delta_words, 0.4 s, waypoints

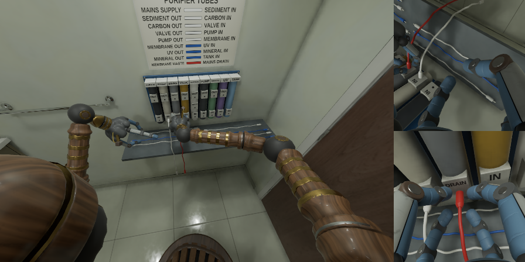R -132 588 708, -24 41 88, 56 80 -22, 40, tips 0 -30 179, 30 0 179, 0 30 179, -30 0 179. L -325 547 512, 46 83 33, -18 45 -87, 25, tips 0 22 179, 145 0 158, 0 -22 179, -145 0 159. Base. Head 15 44. Camera 1586, 0 70 72, 100 0 0

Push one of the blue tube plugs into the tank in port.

R right 48 up 72 near 48 tipleft 1 open 1i500500500m500501500r500500500 L right 61 down 5 away 12 tipnear 3 tipleft 3 close 1t500500500i500500501m500500500r499500499 B500500500 E499500
